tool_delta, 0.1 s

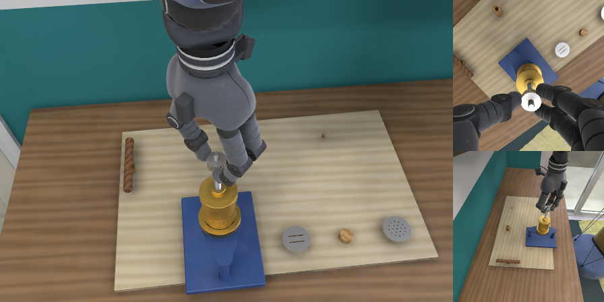R -23 487 346, 1 100 0, 79 -1 -61, 17, tips 0 -20 176, 15 19 178, -15 19 178. Camera 1551, -1 81 59, 100 1 0

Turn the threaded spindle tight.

R501500500500500548485t500510496i500492497m500491497
